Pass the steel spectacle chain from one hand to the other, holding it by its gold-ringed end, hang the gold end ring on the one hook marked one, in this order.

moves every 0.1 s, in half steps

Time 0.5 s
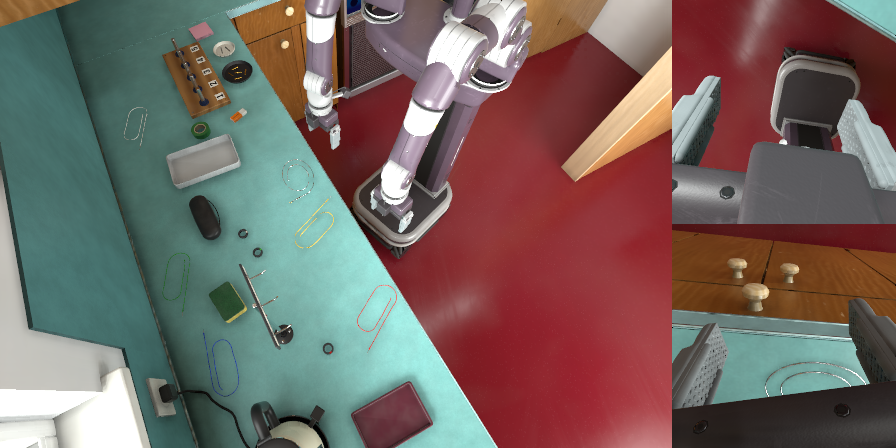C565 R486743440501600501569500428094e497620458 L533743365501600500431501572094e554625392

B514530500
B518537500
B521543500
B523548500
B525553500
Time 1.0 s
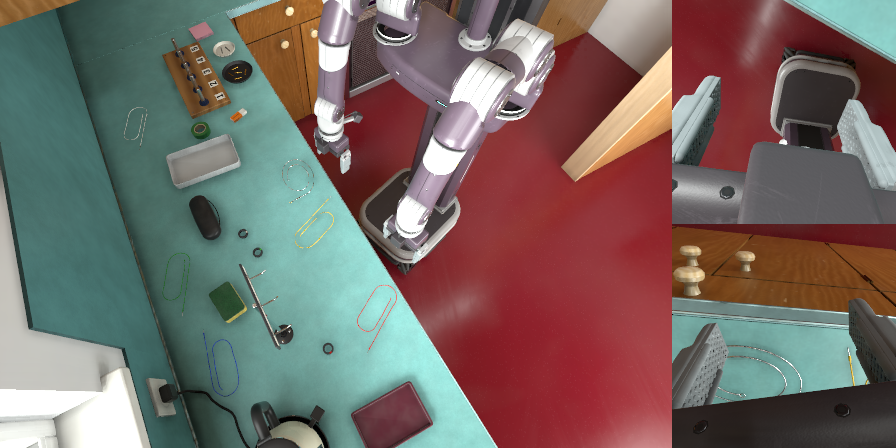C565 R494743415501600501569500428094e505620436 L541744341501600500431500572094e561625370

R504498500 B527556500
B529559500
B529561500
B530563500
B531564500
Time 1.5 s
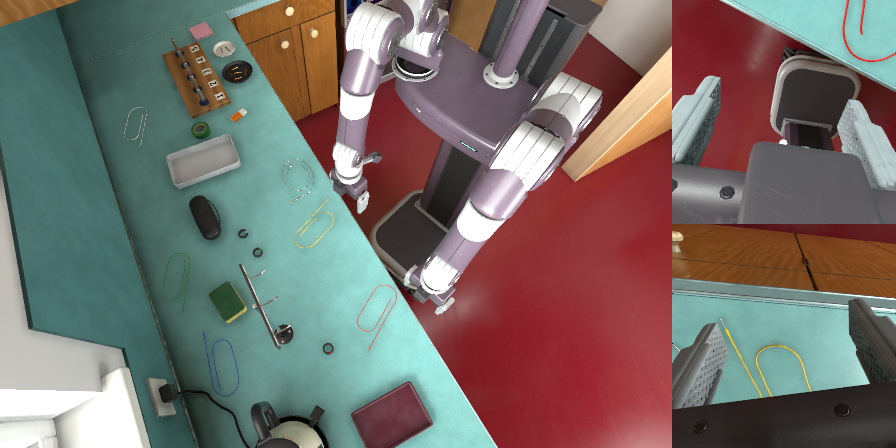C565 R505743380501600501569500428094e516620402 L553744306500600500431500572094e573625336

B530563500
B529561500
B528559500
B527555500
B525551500
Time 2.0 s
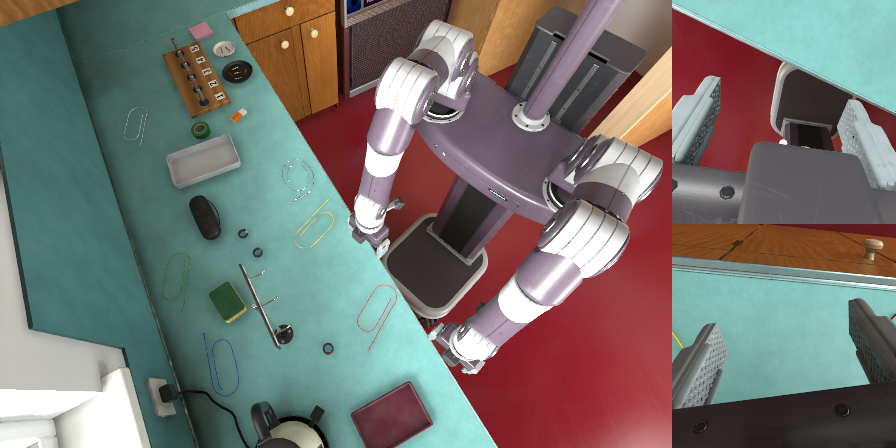C565 R517743346500600501569501428094e527619367 L564744272500600500431500572094e584625302

B522546500
B519540500
B517535500
B514528500
B510521500
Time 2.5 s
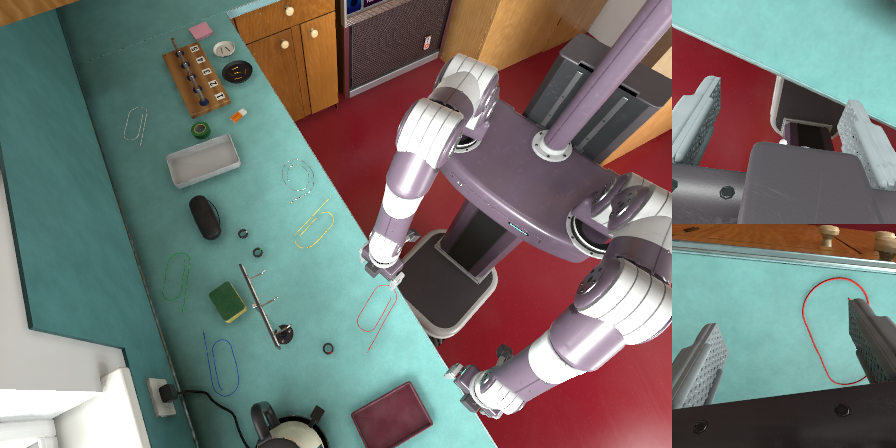C565 R523743326500600501569501428094e534619345 L571744251500600501431500572094e591625280

B506513500
L500496506
hold
hold
hold
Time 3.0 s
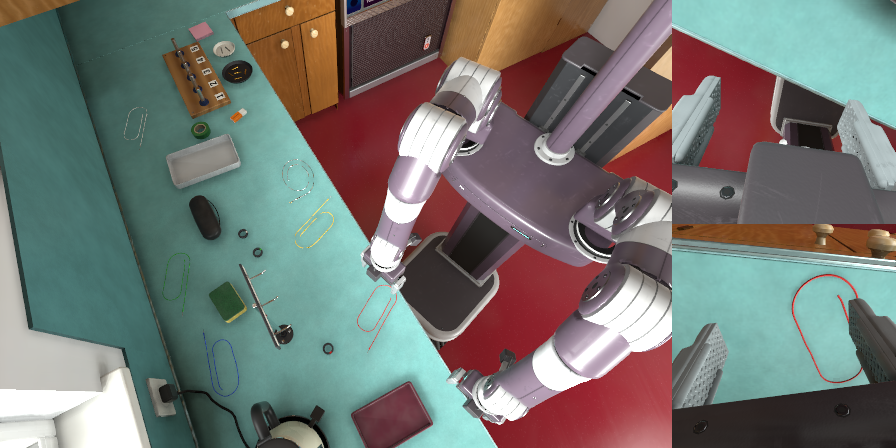C565 R524743324501600501569500428094e536619342 L571743250500600500431500572094e593624276

hold
hold
hold
hold
hold
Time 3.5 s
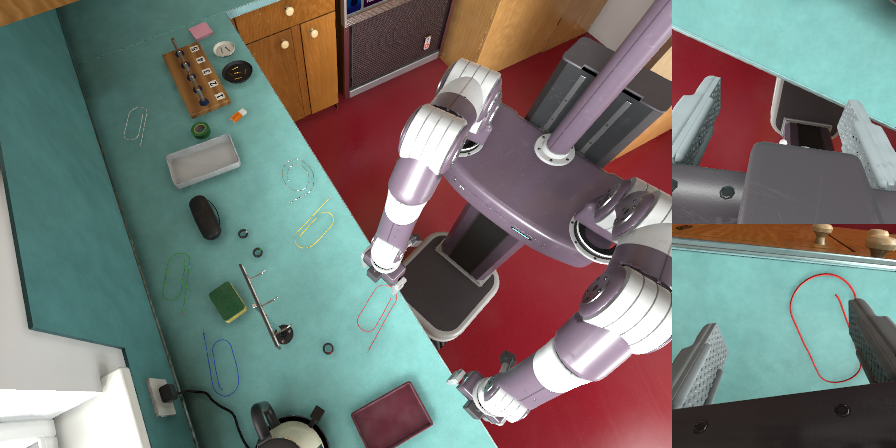C565 R524743324501600501569500428094e536619342 L571744249500600500431500572094e593625276

R487492521500502500461
R470484542500504500500
R457478562500504500500
R448478575500506500500
R444480583502508500500
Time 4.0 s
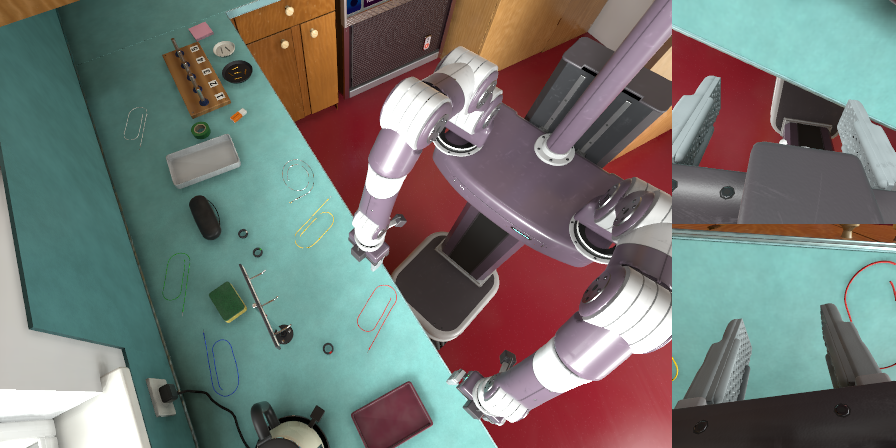C565 R514739338501600500566499425055e529615351 L571744249500600500431500572094e593625276

R444484585502508500500
R444488585502506500500
R446494585502506500500
R442498585500508502500
R442502585500508502500
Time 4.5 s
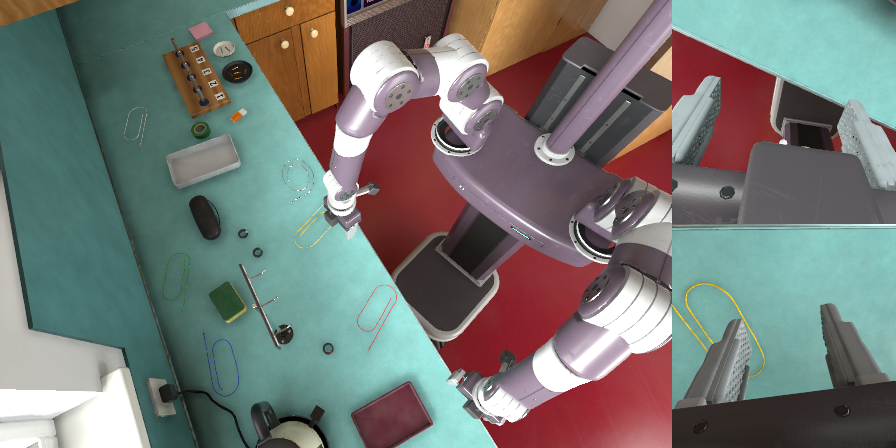C565 R498737360502600499561499421055e518613368 L571744250500600500431500572094e593625276

R444506583502506502500
R444508583502506502500
R444512583502506502500
R444516583502506502500
R446522585502506502500
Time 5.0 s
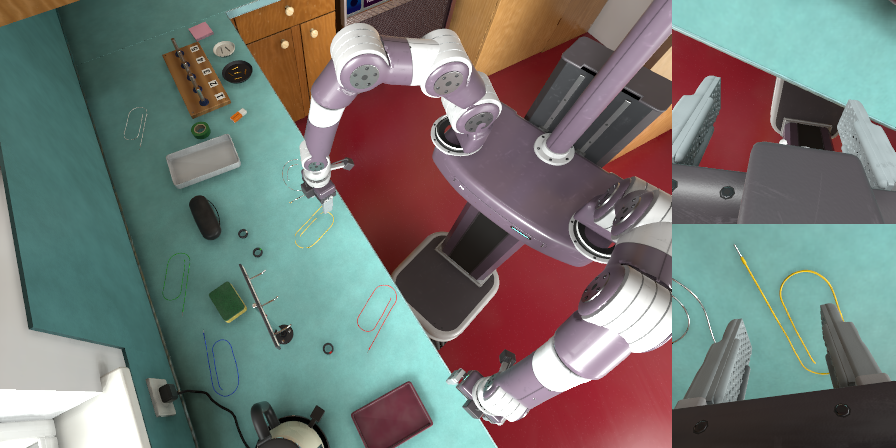C565 R483741381501600499556499417055e508618384 L571744250500600500431500572094e593625276

R450524583
R460524572502504502500
R469520562
R478516547502502504500
R488512533
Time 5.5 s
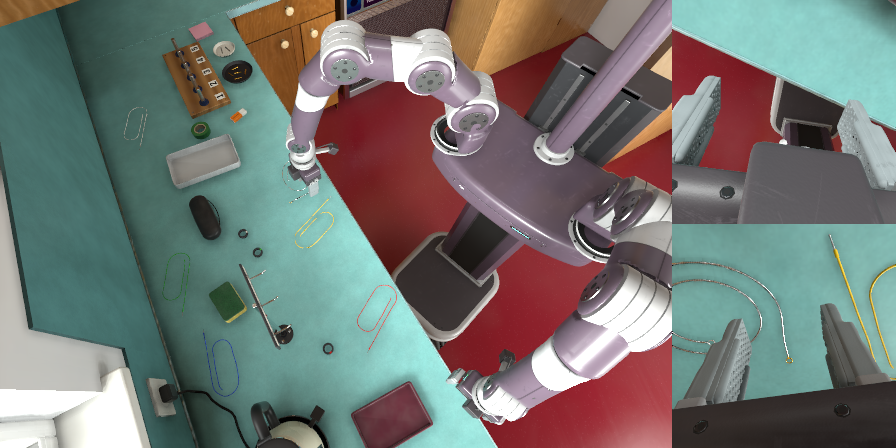C565 R473747398500600500554500416055e503625397 L571744250500600500431500572094e593625276

R495504518
hold
R502498500
hold
hold
hold
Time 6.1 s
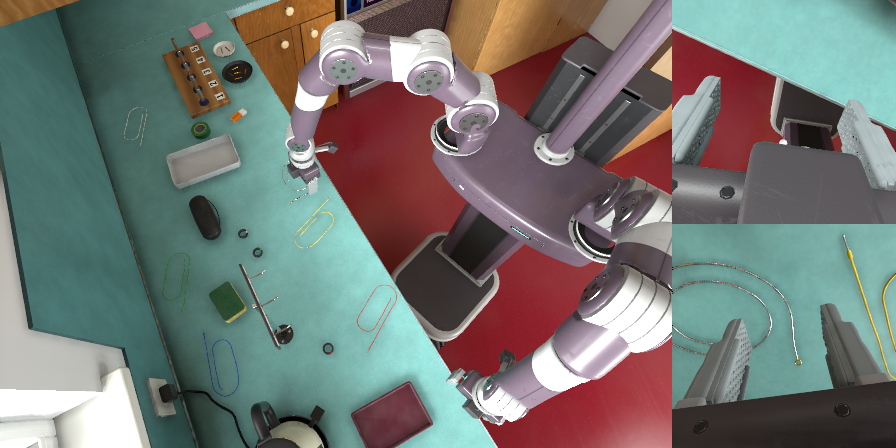C565 R473747399500600500554500416055e502626398 L571744250500600500431500572094e592625276

R502496500
R504496500
R504496500
hold
hold
hold
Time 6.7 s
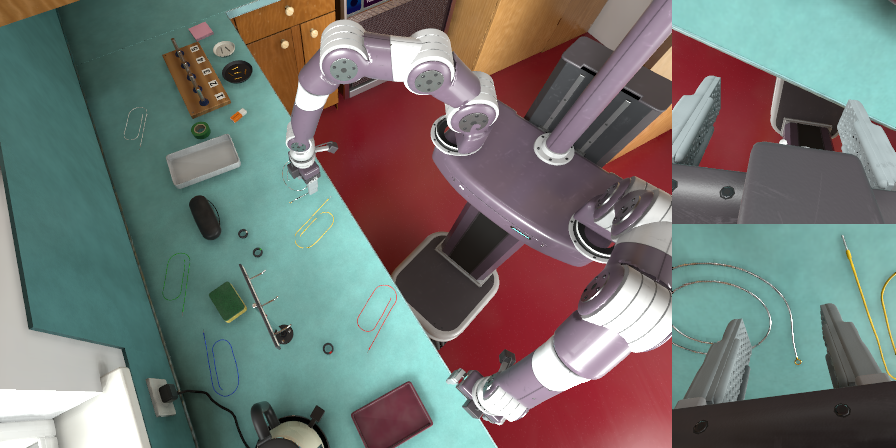C565 R473747399500600500554500416055e502626398 L571744250500600500431500572094e592625276

R496516492498502500460
R491532484498504500460
R491540486500504500476
R494540492
R498530496
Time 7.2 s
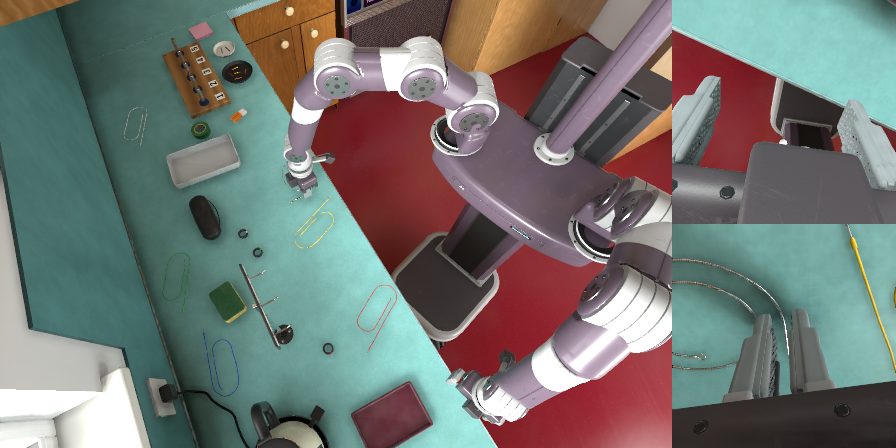C565 R471756396501600500552500415014e499634396 L571744250500600500431500572094e592625276

R502516498
R504508500
R504508502
hold
R502506500500500500486
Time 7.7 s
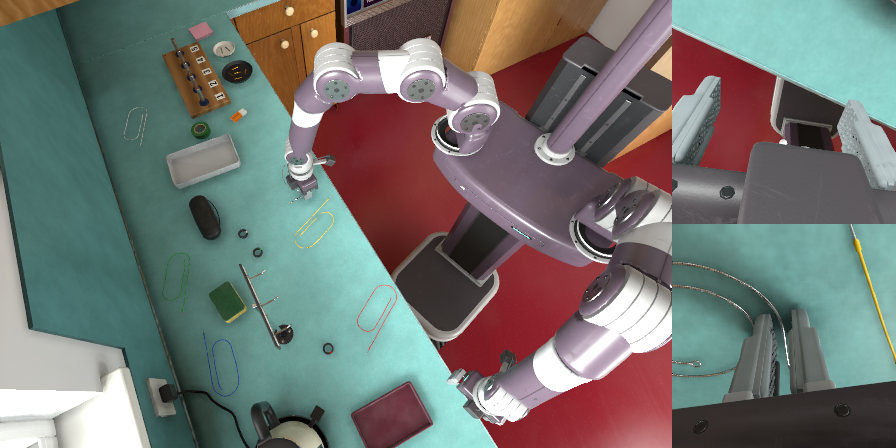C565 R471758396500600500552500415014e498637396 L571744250500600500431500572094e593625276

hold
R502506502
hold
hold
hold
R502492504500496506500 L494492502494502504460
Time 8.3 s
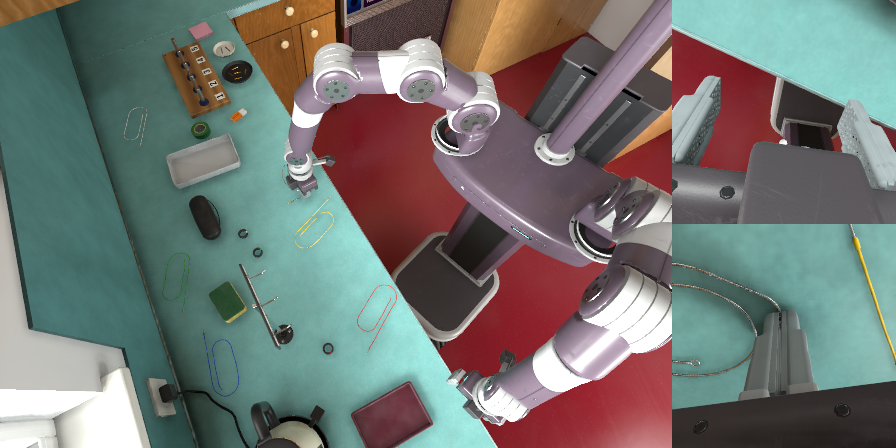C565 R471758396500600500552500415000e498637396 L571744249500600500431500573093e592625276

R500476506501488512500 L488484501488502509460
R495448512501482520500 L482476501485504513460
R493428514503480528500 L478474499483506517468
R487410515508476536500 L474472497481506519500
R485398517510470540500 L468468498479506521500
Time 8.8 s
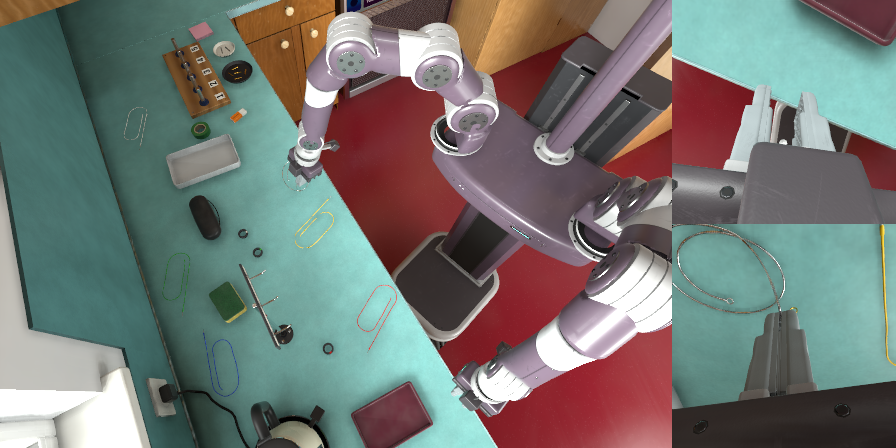C565 R468741399474597501566518427000e505622398 L564737249486598484434503575021e593619281

R481384519514466545500 L460464496475508523500
R479378519519466547500 L458462496475508525500
R479370517523468547500 L454458498473508527500
R481366513526468545500e570428500 L454456500475506527500e501492518
R482362507528466543500 L454456500477506527500
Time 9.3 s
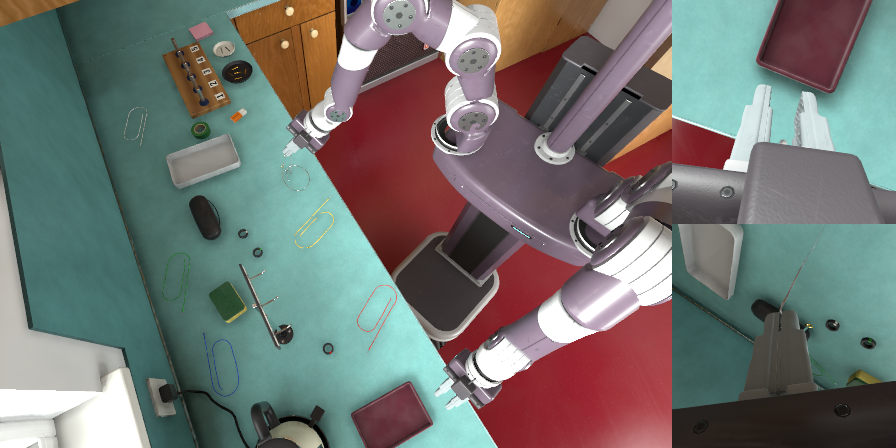C565 R462707403436577503568559457000e525601399 L552726248462585464439506579021e594613288

R482364503528462541500 L456454502477508525500
R484360497532458540500 L460452506479508525500
R484356493534456540500 L464448508483508523500
R483360491538456540500 L468448510487508523500
R483360491540458542500 L469446512491508524500
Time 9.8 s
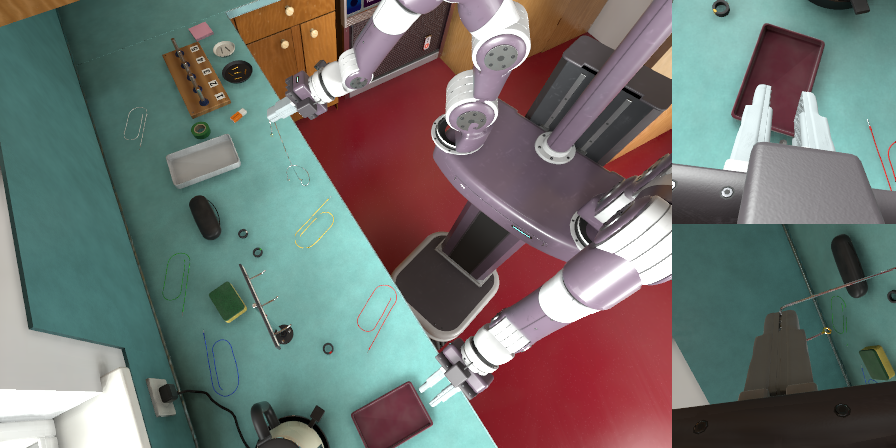C565 R457670401413548492548588505000e547587400 L541713250442568455443506582021e595610293

R481358491542458544500 L467442516497510526500
R483358491546460544500 L465436520499512528500
R486362493548464543500 L465432522501514528500
R486362493546466544500 L467428524503514528500
R490370495544468542500 L467426524503516528500
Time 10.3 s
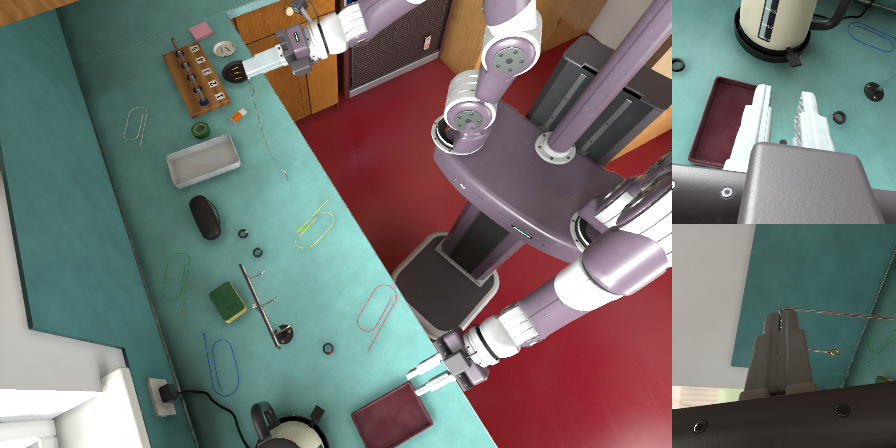C565 R452633399405518474502585553000e561583399 L531695256423551463453492588021e599604297

R494378494544472542500 L467424526503518528500
R499390490542474540500 L471424528505520526500
R507398482542472536500 L473424527507522526500
R514412469542470532500 L477426527507522524500
R520426459540470528500 L481426527505524524500
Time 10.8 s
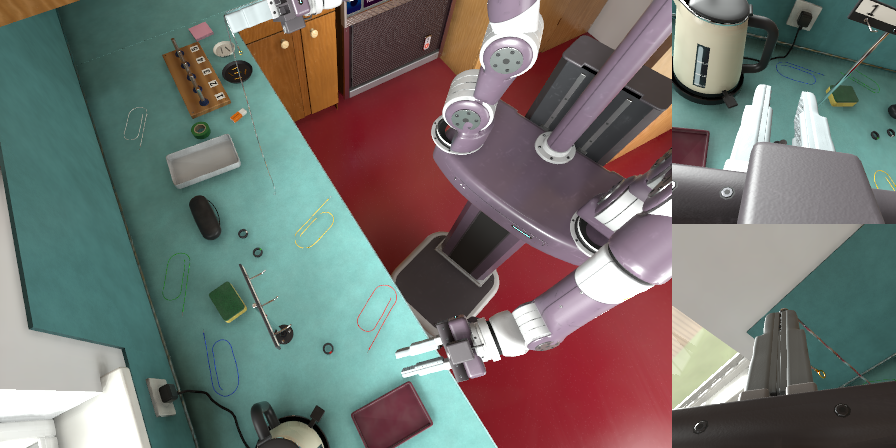C565 R453606393412502452460552576000e565581398 L523675263408533481473479594021e604598299

R525442449533468524500 L487428527503524522500
R533458438529464520500 L491430526503522520500
R540472428525460519500 L493430526503524518500
R544482422519458515500 L495432524503524518500
R553490411513456511500 L497432524501524518500
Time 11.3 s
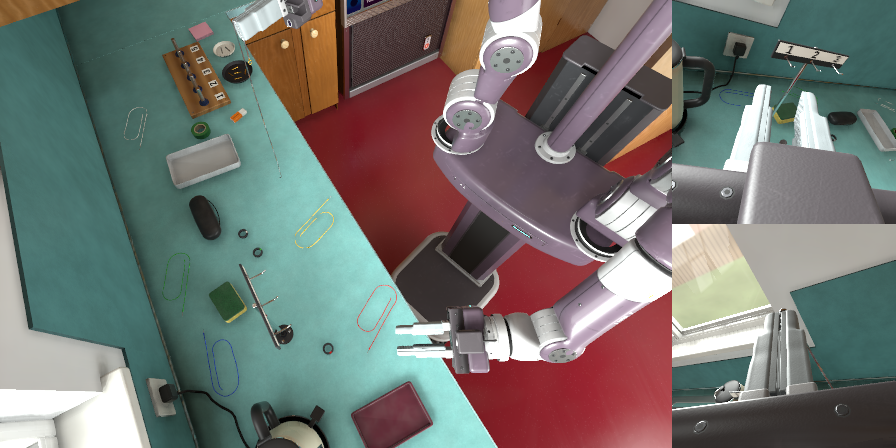C565 R463597375433503425428524565000e565581398 L520657270401516502498474596021e609594301

R561496401508454508500 L499430526499526518500
R572500390506448508500 L501428526497528518500
R582500383504442508500 L501428526497528516500
R586498383504440506500 L501430524495528516500
R590498385502440506500 L503432524493528514500
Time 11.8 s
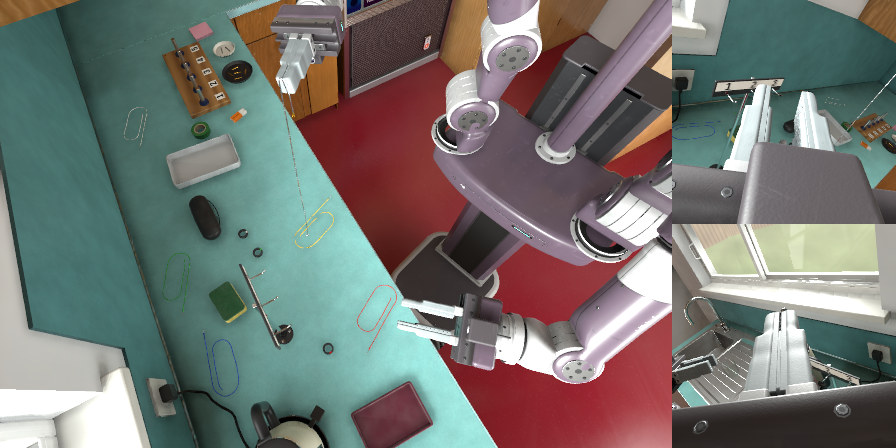C565 R483597344476505403404515524000e564581397 L520638277404502526525479594021e611592301

R592500387500438506500 L503434524491528513500
R592500391500438506500 L503438522491528513500
R591500397498438506500 L505442520489528511500
R585498407496442504500 L505448520488526509500
R578500420496446504500 L505456518488522509500
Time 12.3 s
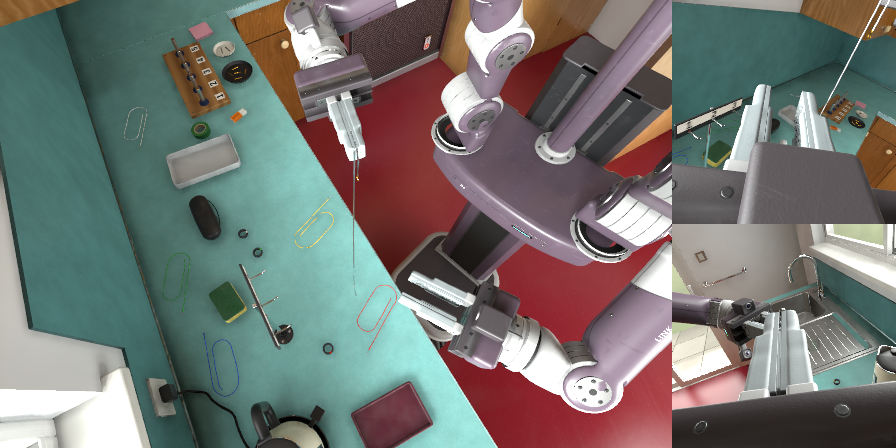C565 R506597316530505405405509470000e555582392 L520623283413498549549491587021e611591300

R572500430496452504500 L507462514488520507500
R567498438494456504500 L509468512488516505500
R559498447494460504500 L509476510490512505500
R552498457494466504500 L504486506
R544498466494474504500
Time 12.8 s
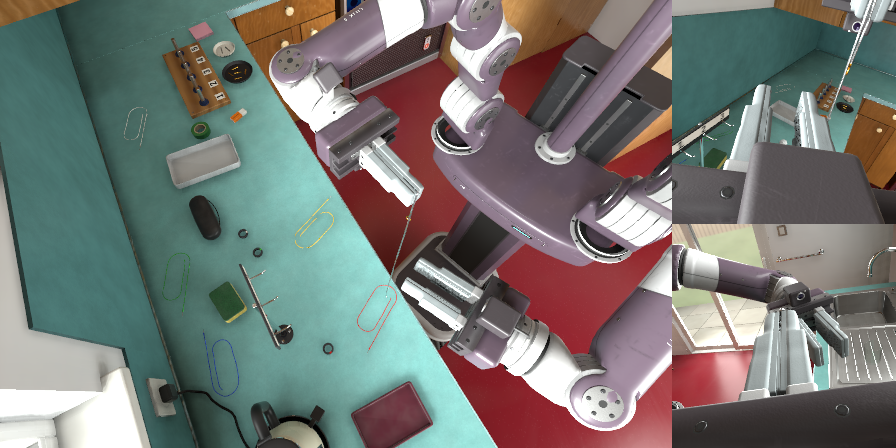C565 R522597302562504422422502438000e545586382 L521617285419500559559500581021e611591299

R533500474496480502500 L502498502500502500500
R525500483496486500500
R514498491498494500500
R506498500
hold
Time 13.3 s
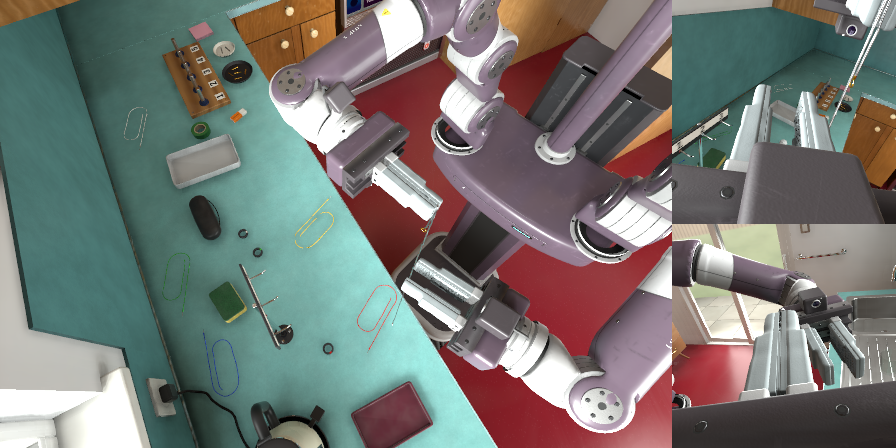C565 R526597298569504428427501431000e543587378 L521617285420500559559500580021e610591299

hold
hold
hold
L504498502
hold
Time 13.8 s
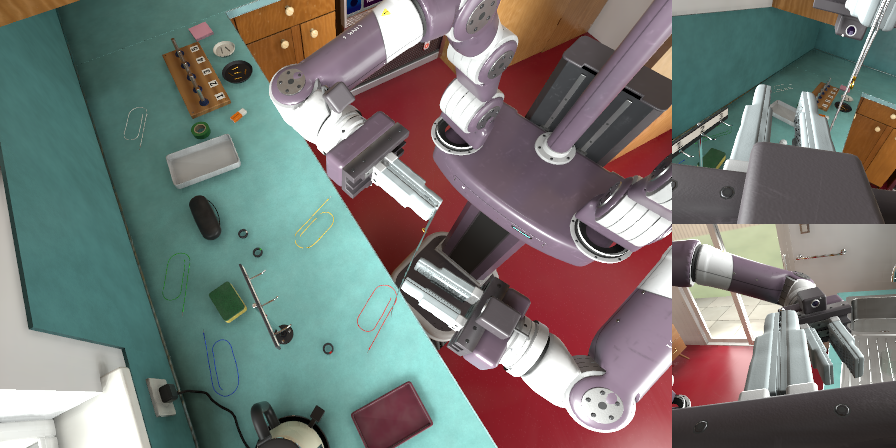C565 R526597298569504427427501431000e543587378 L521617285419500559559500581021e611591299

L504496504
hold
hold
hold
hold
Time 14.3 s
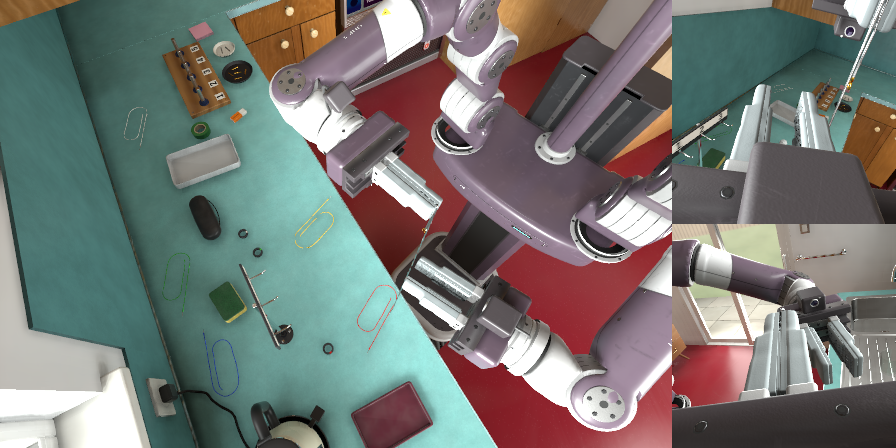C565 R526597298569504427427501431000e543587378 L521617285419500559559500581021e611591299

hold
hold
hold
hold
hold
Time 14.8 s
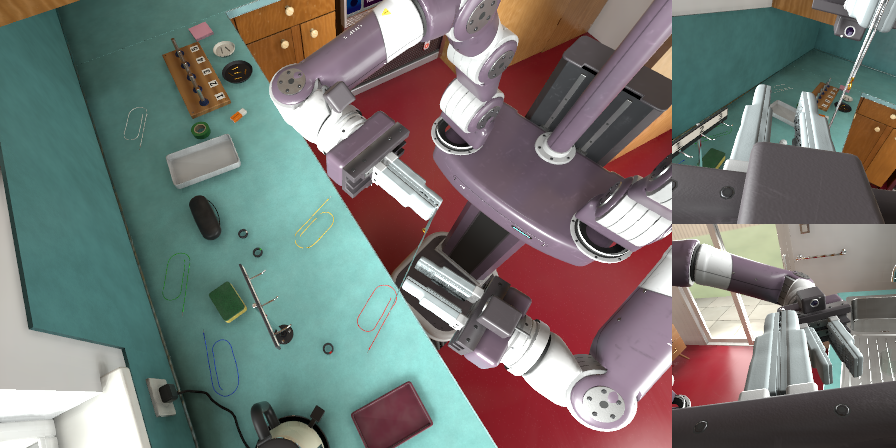C565 R526597298569504427427501431000e543587378 L521617285419500559559500581021e611591299

hold
hold
hold
hold
hold
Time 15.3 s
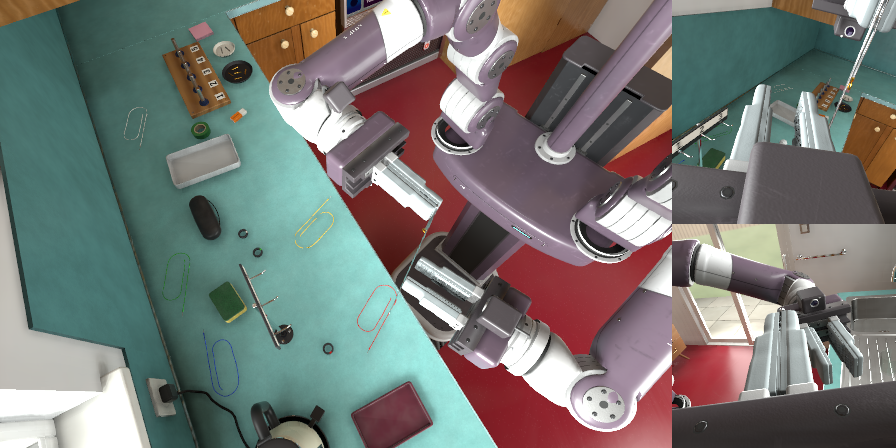C565 R526597298569504427427501431000e543587378 L521617285419500559559500581021e611591299

hold
hold
hold
hold
hold
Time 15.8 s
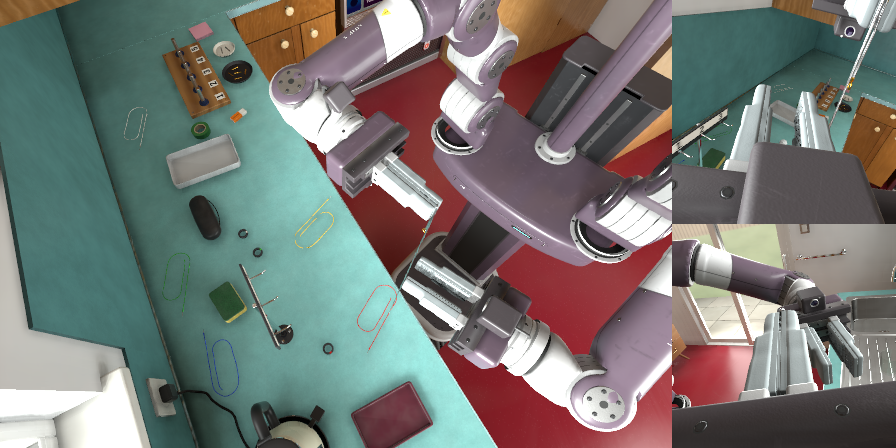C565 R526597298569504427427501431000e543587378 L521617285419500559559500581021e611591299

hold
hold
hold
hold
hold
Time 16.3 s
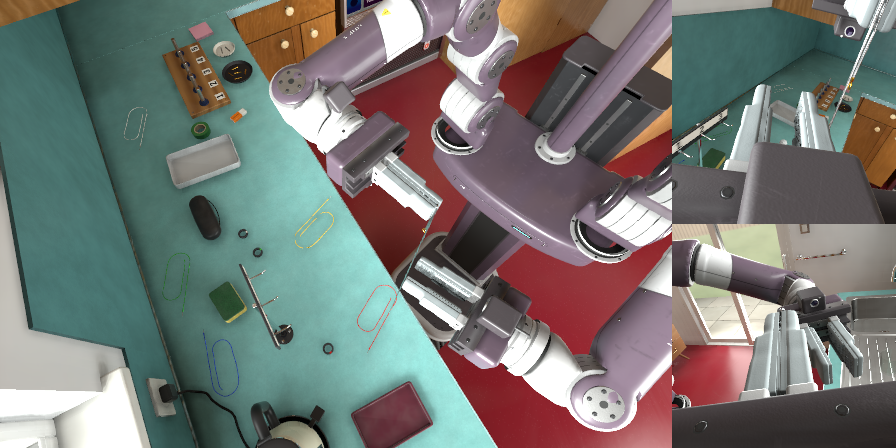C565 R526597298569504427427501431000e543587378 L521617285419500559559500581021e611591299

hold
hold
hold
hold
hold
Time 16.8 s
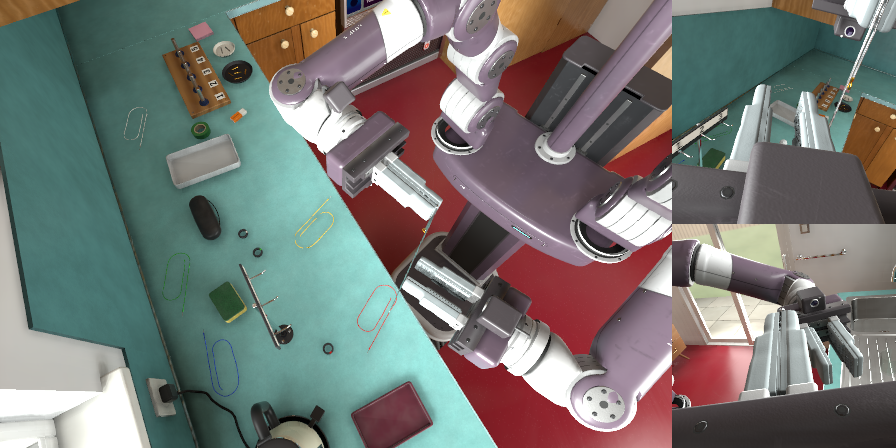C565 R526597298569504427427501431000e543587378 L521617285419500559559500581021e611591299

hold
hold
hold
hold
hold
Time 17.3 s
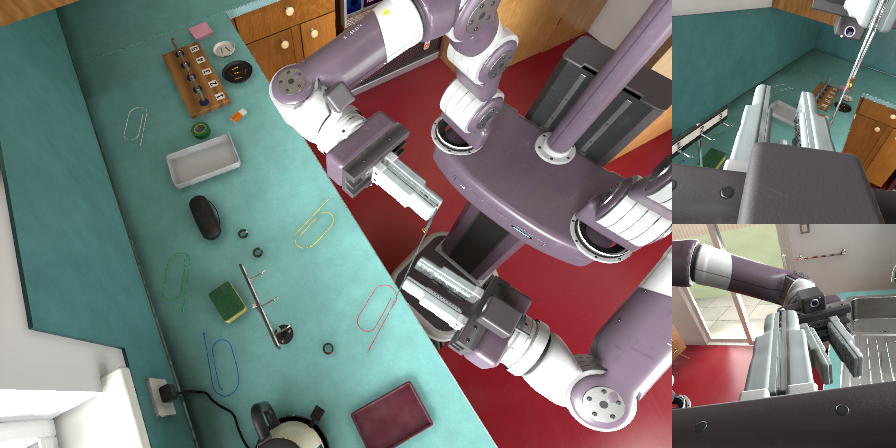C565 R526597298569504427427501431000e543587378 L521617285419500559559500581021e611591299

hold
hold
hold
R500498500500508500500 L508498502500492500500
R498498496500518500500 L514500503500486500500
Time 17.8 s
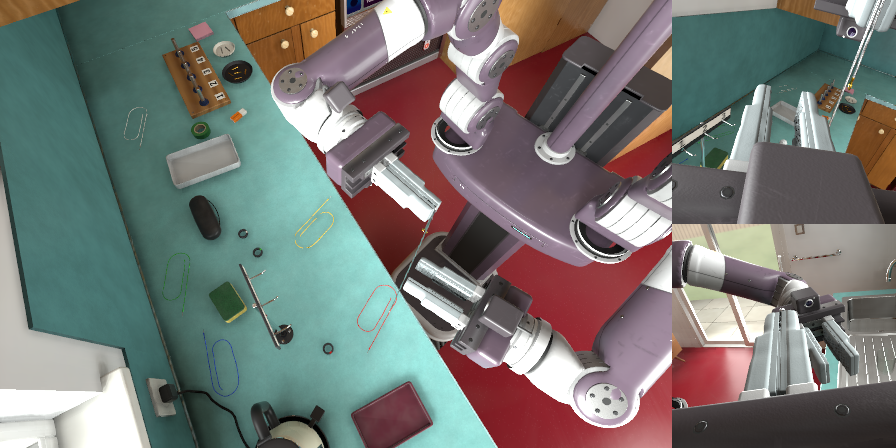C565 R526597297566504425425501434000e544587379 L522617285417500556556500583021e612590300

R498496496500528500500 L519500509500480500500
R496496496500536500500 L521500511498476500500
R494496494500538502500 L519500513498476500500
R494498492500538502500 L513502513500474500500
R491500490500538500500 L507502516500474500500
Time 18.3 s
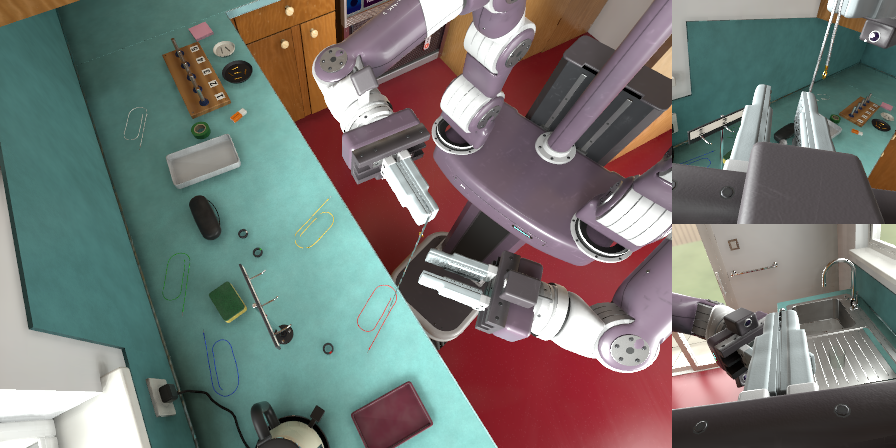C565 R524597296538503408408500462000e556583386 L526617288407499536536500593021e621585310

R490498493500538500500 L505502518500476498500
R490498493500538500500 L503500518500474498500
R494498492500538500500e546490530 L503500520500474500500
R496496496500532500500 L501500520500478500500
R498498498502526500500 L499500514500484500500
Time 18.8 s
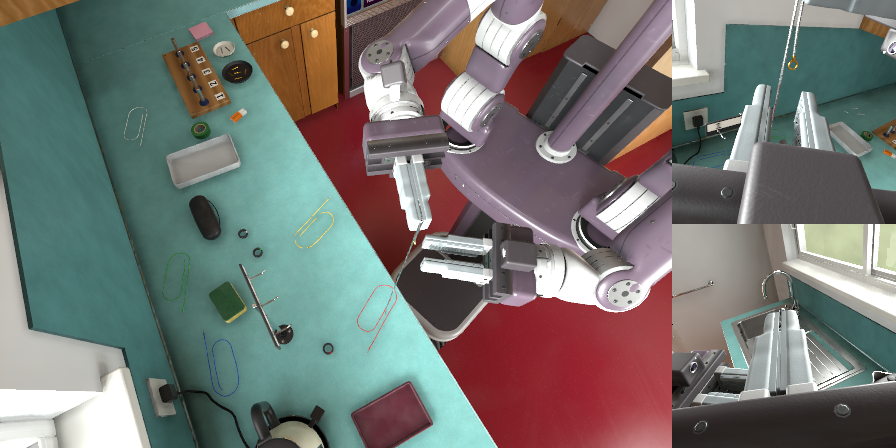C565 R521597293507503400400501493000e568580394 L526618292401499515515500599021e628582321

R498500498 L498502508500492498500
R498498498500504500500
L500500500500500500500
hold
hold
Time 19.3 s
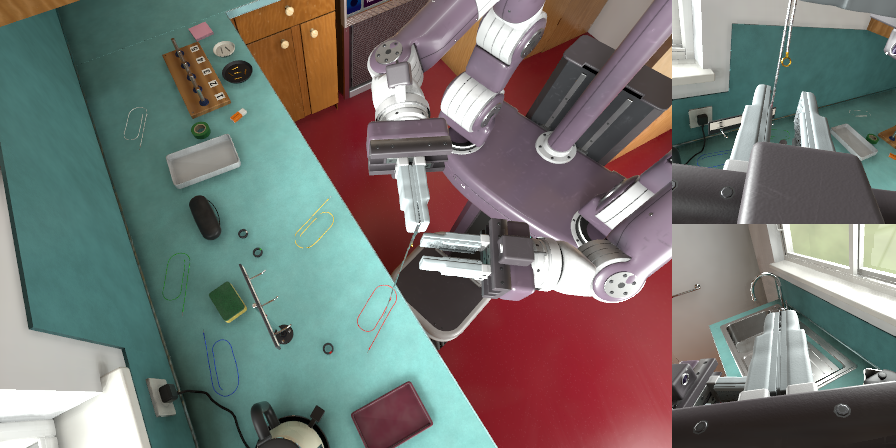C565 R521597293503504400400501497000e570580395 L525618293401500513513500599021e630582323

hold
hold
hold
hold
hold
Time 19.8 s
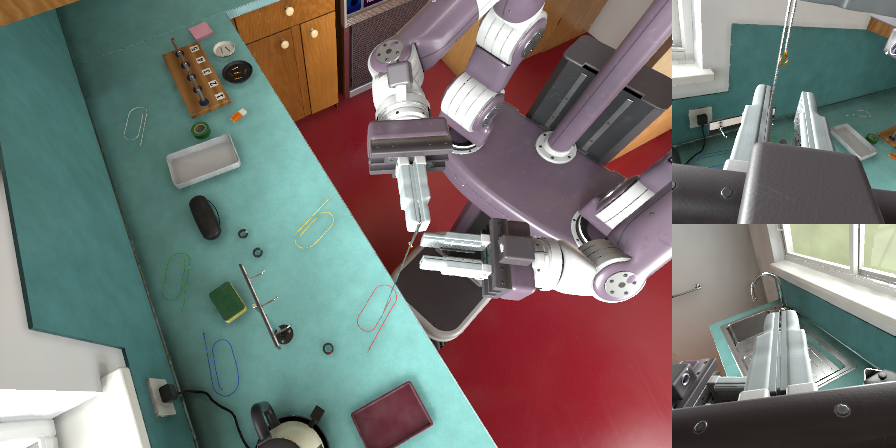C565 R521597293503504400400501497000e570580395 L526618293401500513513500599021e630582322

hold
hold
hold
hold
hold
